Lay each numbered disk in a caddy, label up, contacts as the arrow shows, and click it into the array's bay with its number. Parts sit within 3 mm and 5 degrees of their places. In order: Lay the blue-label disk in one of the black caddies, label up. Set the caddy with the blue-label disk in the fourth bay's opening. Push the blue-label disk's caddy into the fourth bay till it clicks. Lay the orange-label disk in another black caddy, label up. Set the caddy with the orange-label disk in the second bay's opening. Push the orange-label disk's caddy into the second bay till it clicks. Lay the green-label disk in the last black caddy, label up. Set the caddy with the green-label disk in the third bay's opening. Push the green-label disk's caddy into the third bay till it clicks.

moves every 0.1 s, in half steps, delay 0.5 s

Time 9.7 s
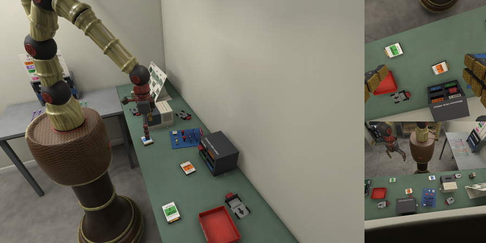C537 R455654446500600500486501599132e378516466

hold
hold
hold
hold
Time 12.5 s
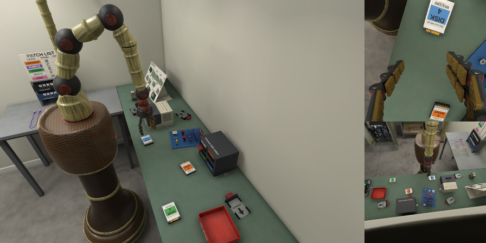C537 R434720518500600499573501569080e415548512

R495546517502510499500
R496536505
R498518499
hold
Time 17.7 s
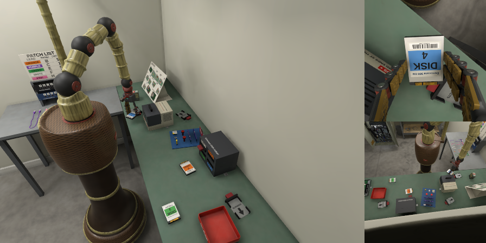C537 R386740608500600498405501530069e376570582

R494518557502454499500
R496528528502476499500
R498524508502490501500
hold
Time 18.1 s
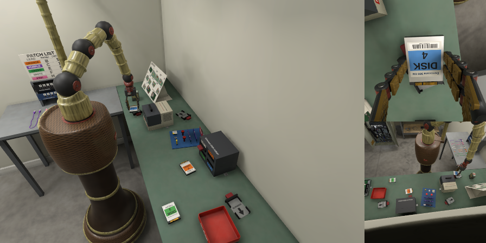C537 R384741632500600499405500468069e371577588

hold
hold
hold
R497498497
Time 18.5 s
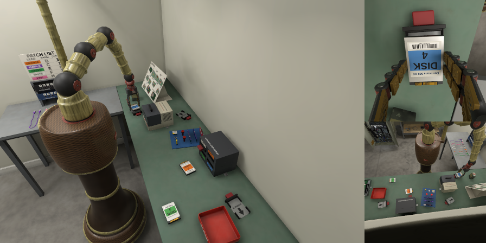C537 R383747641500600499415500447069e370585592

R498502493502498499500
R498504491
R499504489
R498504493
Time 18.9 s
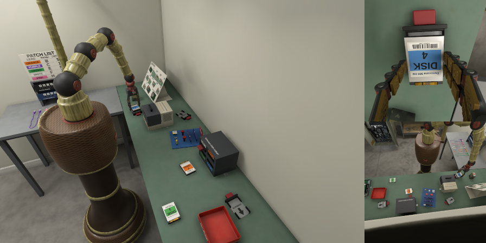C537 R383747641500600500415500447069e370585592

R500508494
R499508496
R499506496
R499502498
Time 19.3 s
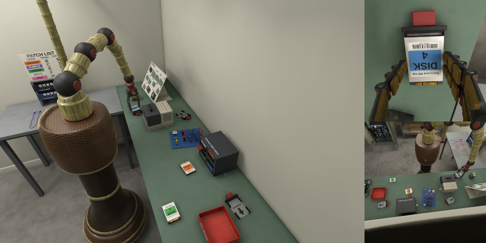C537 R383748640501600501416501446069e370585592

hold
hold
hold
hold
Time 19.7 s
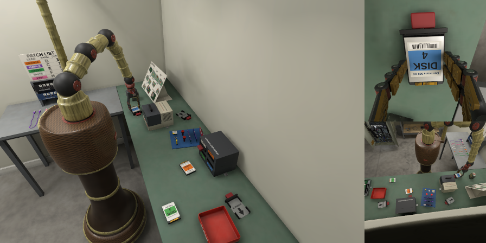C537 R383751639501600501416501446069e371588592

R499496498500500500519
hold
R499496498
hold
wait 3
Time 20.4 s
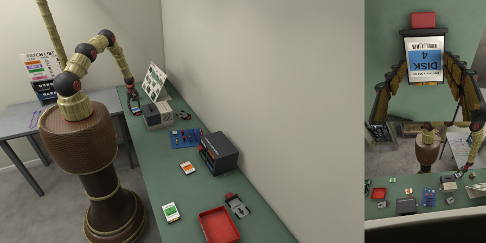C537 R383752639501600501416501446069e371588592

hold
R499498496
R507502483
R515508471500500500480
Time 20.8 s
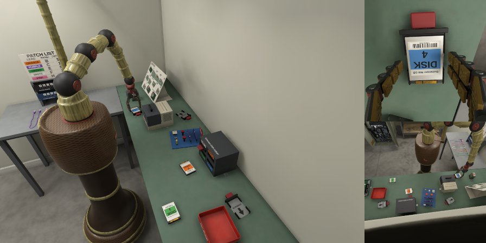C537 R383751639501600501416501446088e371588592

R517514470
R513514477499500502500
R506508485
hold
hold
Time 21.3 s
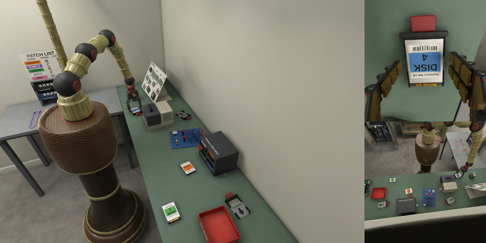C537 R385753636500600501416501446088e373588592

R497496497501500498490
R497496497501500498490
R499496498500500500490
hold
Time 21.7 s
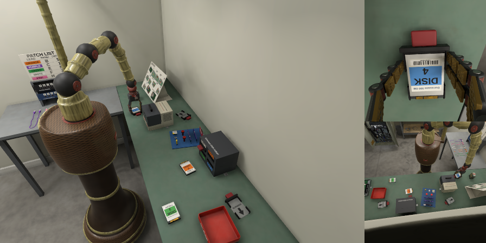C537 R387755633499600500416500446075e375590592

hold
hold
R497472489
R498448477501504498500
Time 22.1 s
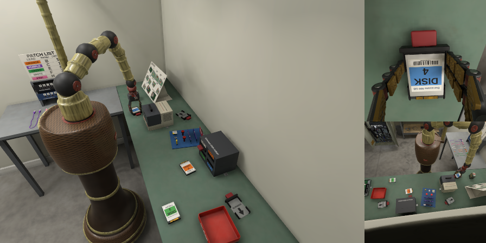C537 R387755633500600500416500446075e375590592

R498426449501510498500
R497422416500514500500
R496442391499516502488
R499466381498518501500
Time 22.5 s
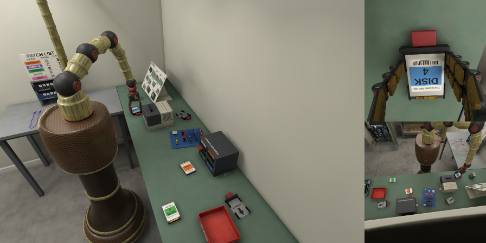C537 R387754632500600500416500446075e375588591

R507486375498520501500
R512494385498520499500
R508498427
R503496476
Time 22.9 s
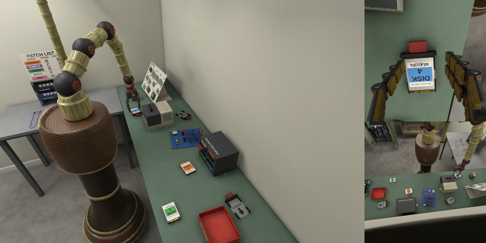C537 R387740617500600502411501454074e376571583

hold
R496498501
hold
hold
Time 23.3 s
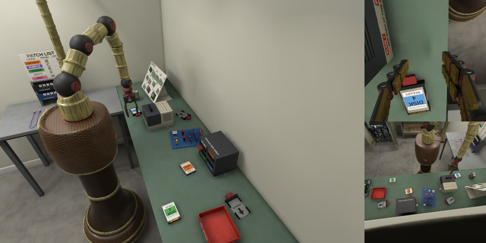C537 R389738595500600501406501466064e381566576

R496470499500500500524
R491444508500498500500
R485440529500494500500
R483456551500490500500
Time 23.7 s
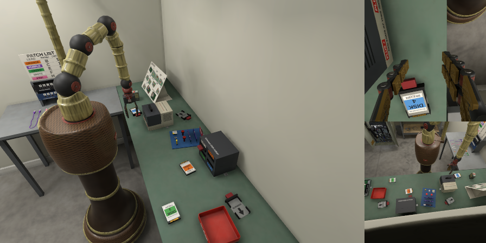C537 R389738595500600500406500465064e381566577

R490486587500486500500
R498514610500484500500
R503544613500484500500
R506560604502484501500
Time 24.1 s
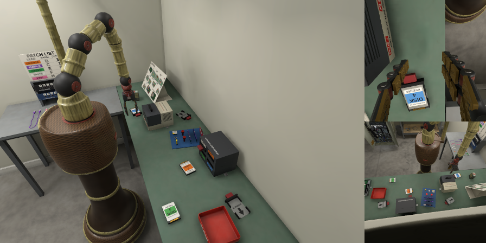C537 R387730597500600500407500463067e378559574

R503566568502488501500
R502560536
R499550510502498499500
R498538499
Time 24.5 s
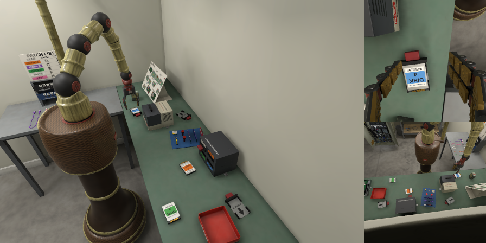C537 R386732619500600500412500453088e374566581

R499520498
R498506499502500501500
R499498498
hold
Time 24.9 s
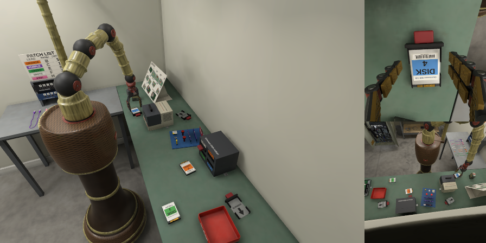C537 R387746630500600499414500448088e374581588

hold
hold
hold
hold
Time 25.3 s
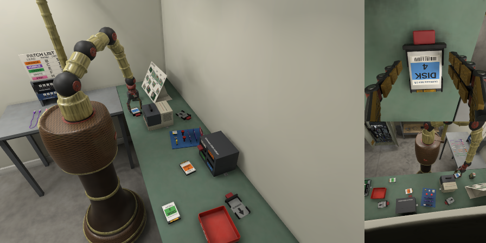C537 R387749630500600500415500448088e375584589

hold
R496510499
R496524499
R498528499
R499520502
R499510498
hold
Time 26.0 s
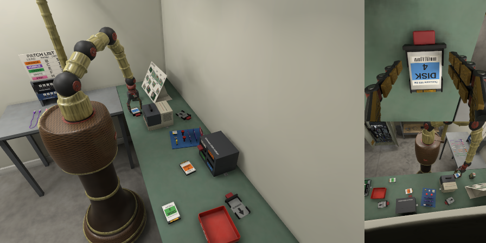C537 R387750630500600500414500448088e375585589

hold
R499494498500502500476
hold
R498496499
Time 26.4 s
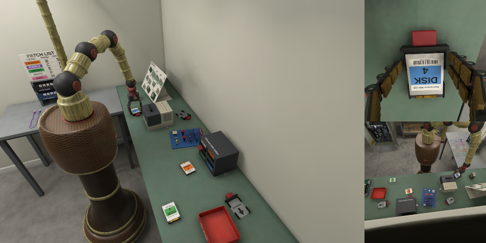C537 R387755630500600500414500448088e375589591

hold
hold
hold
hold
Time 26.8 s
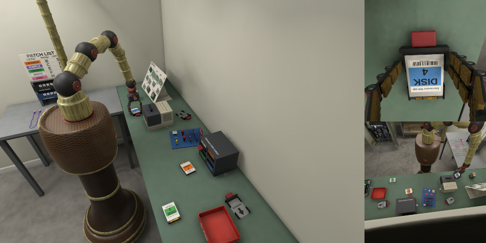C537 R387755630500600500414500449088e375589590

hold
hold
hold
R499474489
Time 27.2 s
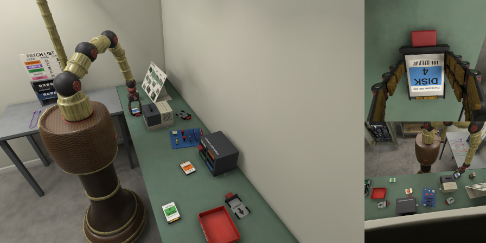C537 R387755630500600500414500449075e375589591

R498448477501502498500
R497426451502508499500
R495422417500514500500
R498438393498518501500
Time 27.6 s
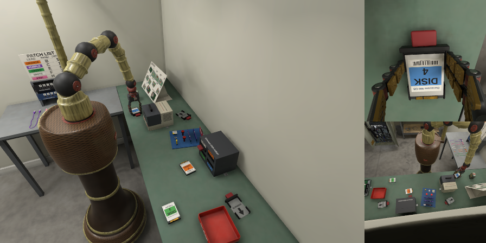C537 R387755630500600500414500449075e375589590

R503460382498518501500
R508482377498520501500
R516490380498520501500
R525492378498520499500
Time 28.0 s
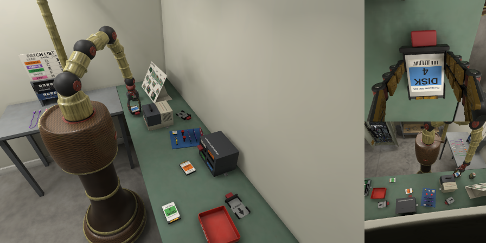C537 R387745623501600501412501452075e375575584

R531490380498520499500
R532488382500520500500
R533486385500520500500
R535486385498520501500
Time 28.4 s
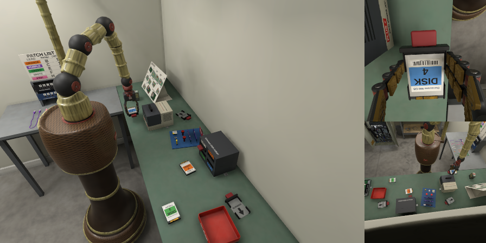C537 R388738598500600500406500465075e381566576

R540488384498522499500
R545490386498524499500
R550490385498524499500
R561490391498526499500
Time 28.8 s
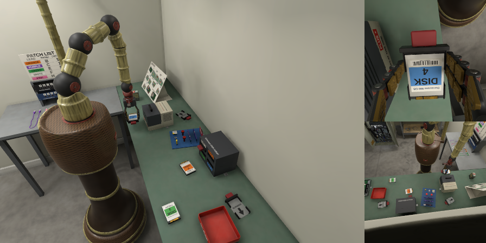C537 R396736573500600500402500480075e394563564

R567490397498528499500
R576490403498528499500
R581490407499528498500
R584490410499530498500
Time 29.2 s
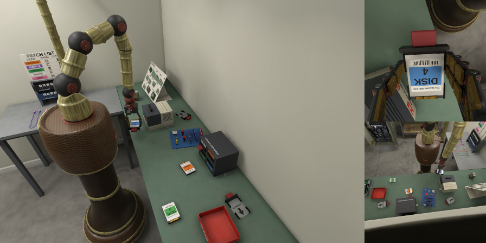C537 R405735548499600500400499496075e410561547

R585488414499530498500
R578490425501528498500
R569492435501524498500
R564492437500522500500
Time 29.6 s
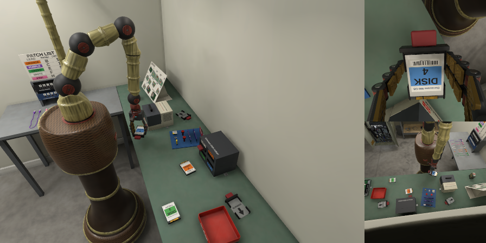C537 R420734526498600500401498517075e423560523

R576492430500524500500
R589494422501528498500
R597494418501530498500
R598496420500532500500
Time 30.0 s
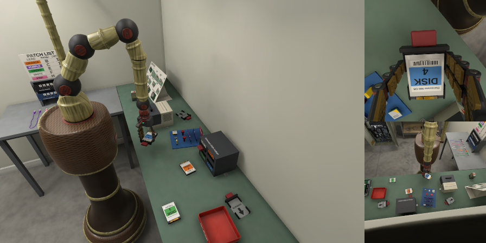C537 R437732509499600500407499537075e429559505

R601498423499532498500
R601500425499530498500
R602500429499530498500
R603500432499530498500
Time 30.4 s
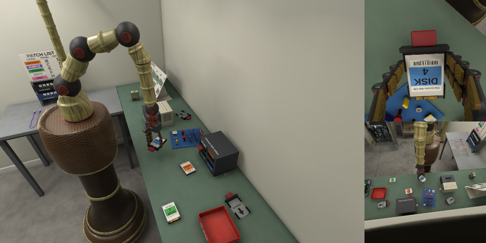C537 R455732494499600501416498554075e433561490

R605502432498530499500
R604502434498530499500
R601504438499530498500
R594502442499528496500
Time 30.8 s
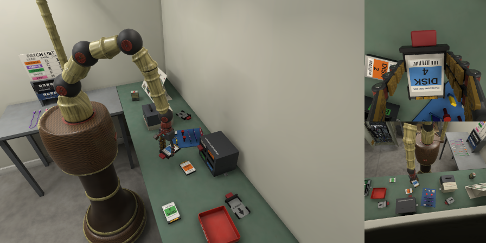C537 R479732476498600501433498574075e438567479

R572500454499522498500
R546498470499514498500
R520496487
R504494499499502498500
